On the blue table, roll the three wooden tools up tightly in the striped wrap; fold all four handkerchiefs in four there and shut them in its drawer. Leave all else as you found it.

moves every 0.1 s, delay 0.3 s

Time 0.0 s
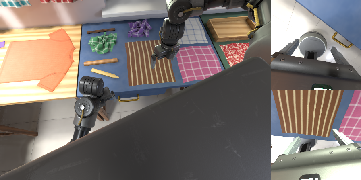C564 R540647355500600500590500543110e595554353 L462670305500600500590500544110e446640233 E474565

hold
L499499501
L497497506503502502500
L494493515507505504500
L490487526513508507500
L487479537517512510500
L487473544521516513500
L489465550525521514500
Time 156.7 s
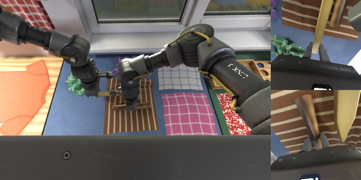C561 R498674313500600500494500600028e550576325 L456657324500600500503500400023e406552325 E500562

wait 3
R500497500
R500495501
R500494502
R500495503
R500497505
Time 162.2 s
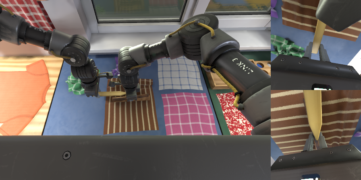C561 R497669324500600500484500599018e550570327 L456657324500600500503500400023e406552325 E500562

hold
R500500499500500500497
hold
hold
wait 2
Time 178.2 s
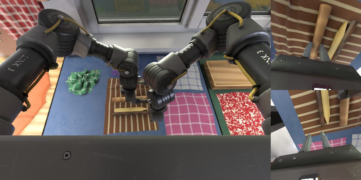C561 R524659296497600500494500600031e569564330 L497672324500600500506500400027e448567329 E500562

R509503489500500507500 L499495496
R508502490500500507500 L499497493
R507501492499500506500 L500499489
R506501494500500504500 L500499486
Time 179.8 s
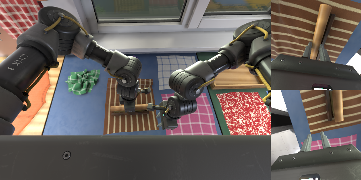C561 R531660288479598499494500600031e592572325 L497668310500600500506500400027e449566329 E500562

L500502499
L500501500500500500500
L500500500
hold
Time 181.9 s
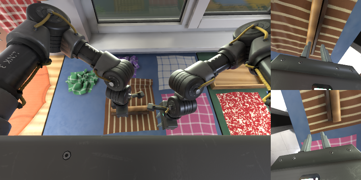C561 R531660288479598499494500600031e592572325 L489663301502600500506500400033e443564330 E500562

L479500478500499498500
L483499483
L487499487500500499500
L492500493
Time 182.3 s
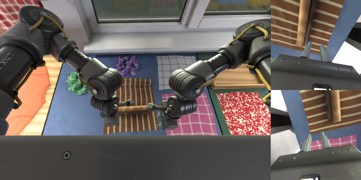C561 R531660288479598499494500600031e592572325 L479662292506600501509500400030e436566329 E500562

hold
L500500499
hold
hold
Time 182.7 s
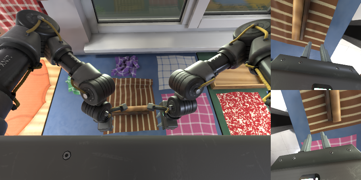C561 R531660288479598499494500600031e592572325 L475662287507600501509500400030e432568329 E500562

R494505498500500497497 L501504498500499501497
R489509497500500494500 L502508495500499502500
R484513496501500492500 L502512493500499503500
R483514496501500491500 L501513493500499503500
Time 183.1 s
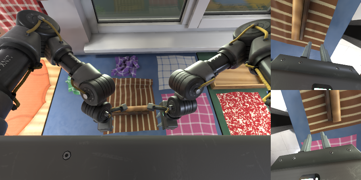C561 R531660288479598499494500600031e592572325 L475662287507600501509500400030e432568329 E500562

R482515495501500490500 L502513492499500503500
R484515495501500490496 L503513492499500503500
R486514496501500492500 L503512493
R491512498500500495500 L501511495500499502497
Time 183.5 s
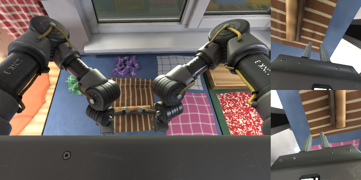C561 R525666287490600500494500600028e575574327 L476667284503600501510500401027e438572328 E500562

R495510499 L501509498
R498509500 L501508499
R499509500 L500506500
R499508500 L499506500
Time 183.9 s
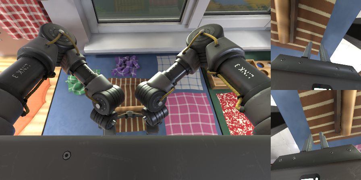C561 R520671286500600500494500600024e559577326 L477672282500600500511500401027e442577327 E500562

R499506499 L500505500
R499504500 L500504500
hold
hold
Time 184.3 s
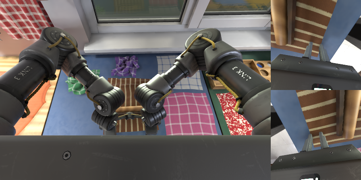C561 R520674285500600500494500600024e559580325 L476674282500600500511500401024e441579326 E500562

R500503501500500500496 L500502501500500500496
L500502502
R499503502
R500503503501500500496 L500502503500500500496
R500503504e498498500 L500502504
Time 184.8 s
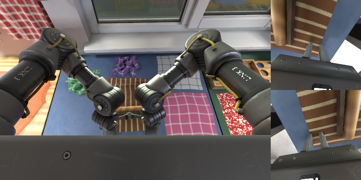C561 R520674286500600500494500600024e559580325 L476674282500600500511500401024e441580326 E500562

R500503504500501500496 L500502504500500500496
R500503505 L500502504
R500502505500500500497 L500502504500500500497
hold
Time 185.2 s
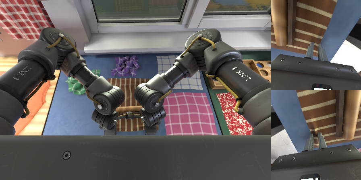C561 R519674286500600500494500600017e559580326 L476674283500600500511500401016e440580326 E500562

R501503502501500500497 L499502503501500500497
hold
R501503501500500500497 L499502501500500500497
hold
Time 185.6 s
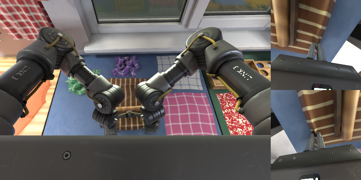C561 R519675287500600500494500600010e559579326 L476675284500600500511500401008e439579326 E500562

hold
L499502500500500500506
Le503499500
R500503501500500500506
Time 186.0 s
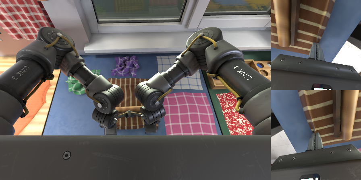C561 R519675288500600500494500600002e560579326 L476675284500600500511500401002e439579326 E500562

hold
R501502501
R501499501 L499498502
R500495502499500500500 L499494504499501499500
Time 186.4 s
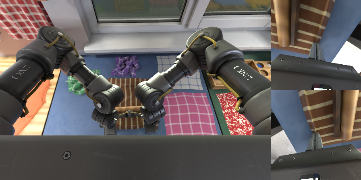C561 R519674288500600500494500600002e560579326 L476674284501600500511500401002e440579327 E500562

R500490503498500501500 L500490505498502499500
R500487503497500502500 L500487505497503498500
R500486503497501502500 L500487506497503498500
R500487503497501502500 L500487507497503498500
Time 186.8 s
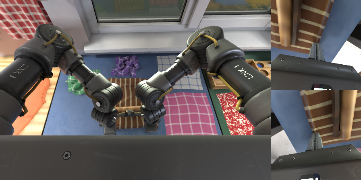C561 R519673288499600499494501600002e560578326 L476673285501600499510499400002e439577327 E500562

R500488505496500502500 L500488507496502498500
R500489507496500501500 L499488508496501497500
R500489509495500502500 L500488509495500497500
R499489510494500502500 L499489509494500497500
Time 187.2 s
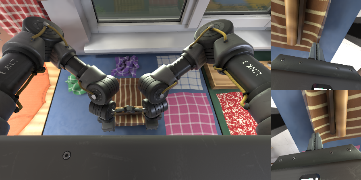C561 R519668289497600495495505600002e564574328 L476668287503600495506495400002e433572328 E500562

R500490510493500502500 L500491510494499497500
R500492511493501502500 L500492510494499497500
R500494511493501502500 L500494510493500497500
R499495511492501503500 L499495511493500497500
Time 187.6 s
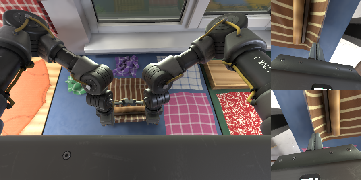C561 R519663293494599487494512599002e571570329 L476663291507599488505488401002e425568328 E500562

R500497510492500502500 L499497511492499497500
R500497511492501502500 L499497511492499497500
R499497511491501502500 L499497511491499497500
R499498511491501502500 L500498511491499497500
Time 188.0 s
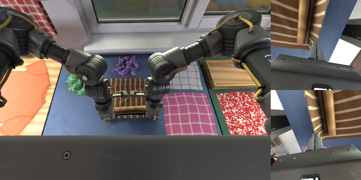C561 R519661297491597477495522597002e577568329 L476661295511597479505478403002e418565327 E500562

R500499511490501502500 L500499511491499497500
R500500511490501501500 L500500511490500498500
R500502511489501501500e498500500 L499502511489500498500
R499503511489500501500 L500503511489499498500
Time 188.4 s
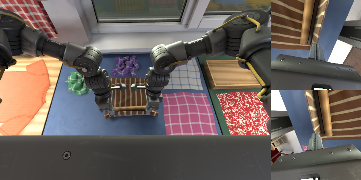C561 R519660301488593466495534594002e581567328 L476660300516593467505466406002e412564326 E500562

R499504511489501501500 L499504510489499498500
R499504509489501501500 L500504510489499498500e509504502
R500505508489501501500 L500505509489499498500
R500506508489501501500 L500506508489499498500
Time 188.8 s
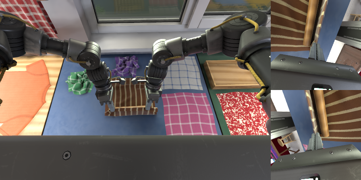C561 R519661306486587452495547588002e581568328 L476661304519587454505453412002e412565326 E500562

R501507507489501500500 L499507507489499498500
R500507507489501500500 L499507507489499498500
R500506506490501500500 L499506506490499498500
R500505504492501501500 L500505504492499499500
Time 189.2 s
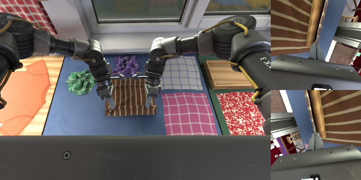C561 R518663309484578440496560580002e576571328 L475663307522578441504439421002e415568326 E500562

R500503502 L500503502
R500501501498500500500 L500501500499500500500
hold
L500500500
